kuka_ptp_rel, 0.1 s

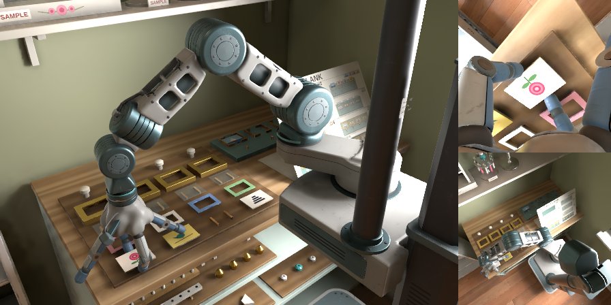R joints -24 -55 44 92 0 44 78, 295 491 25, 0 0 -100, 100 1 0, 52, tips 0 -35 157, 122 0 140, 0 36 157, -122 0 140. Torso joints 545. Base. Camera -375 694 645, 72 -51 -48, -59 -80 -4

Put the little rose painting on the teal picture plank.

PTP_REL {A1 0.02, A2 0.03, A3 -0.69, A4 0.07, A5 0.00, A6 0.62, A7 -0.05}
GRIP(37.1)
SET_thumb({thumb_x 0.0, thumb_y 0.7, thumb_z 0.9})
SET_middle({middle_x 0.0, middle_y -1.7, middle_z 0.4})
SET_ring({ring_x 1.2, ring_y 0.0, ring_z 0.6})
